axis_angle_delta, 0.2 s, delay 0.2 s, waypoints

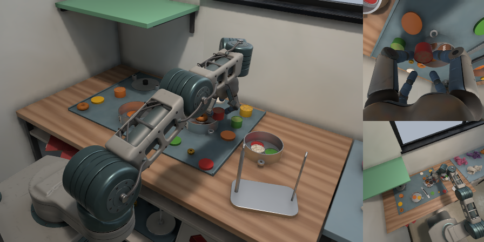R 647 -105 115, 29 27 -92, -5 96 26, 58, tips 0 -41 157, 41 0 157, 0 36 156, -36 0 156. Base. Camera -223 -524 667, 70 46 -55, 56 -83 2

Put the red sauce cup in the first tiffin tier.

position: 1.3 -10.3 -0.3; rotation: 0.08 0.59 0.80 2.5; gripper: 5.6; thumb: 0.0 0.3 -0.1; index: -0.4 0.0 -0.1; middle: 0.0 0.1 0.0; ring: 0.0 0.0 0.0
base: 0.0 0.0 0.0
